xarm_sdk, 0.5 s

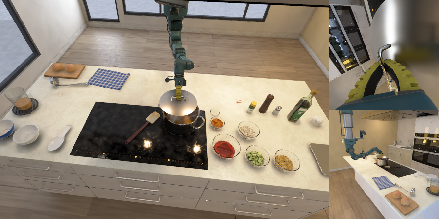R 691 78 1124, 78 5 -63, -63 -4 -78, 0. Base. Camera 1541 71 1985, -66 -6 -75, -11 99 1
arm.set_servo_cartesian([690.6, 78.0, 1124.3, -129.0, 0.1, -86.6])
arm.set_gripper_position(0)
base.move(0.0, 0.0, 0.0)

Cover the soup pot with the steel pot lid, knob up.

arm.set_servo_cartesian([690.9, 77.7, 1125.8, -128.9, 0.2, -86.6])
arm.set_gripper_position(4)
base.move(-0.1, 53.6, 0.0)
